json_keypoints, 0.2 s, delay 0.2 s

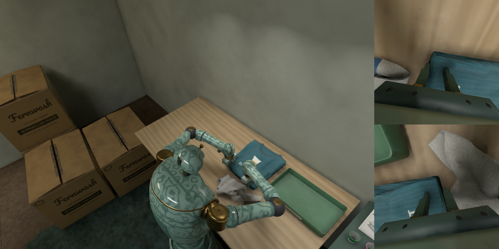R 493 -98 44, 13 0 -99, -99 1 -13, 33. L 507 95 43, 14 0 -99, 99 -1 14, 33. Base. Camera -208 -652 1428, 36 65 -67, 79 -59 -14
{"right": {"points": [477.1, -98.3, 163.3, 519.4, -98.8, 47.9, 466.7, -98.1, 40.9]}, "left": {"points": [491.1, 94.4, 161.7, 533.6, 94.6, 46.4, 480.9, 95.3, 39.2]}, "base": [0.0, 0.0, 0.000]}

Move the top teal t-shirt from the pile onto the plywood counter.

{"right": {"points": [476.4, -98.5, 162.3, 519.8, -98.7, 47.8, 471.9, -98.1, 39.9]}, "left": {"points": [489.9, 94.2, 160.3, 533.9, 94.7, 46.0, 485.7, 95.4, 38.0]}}
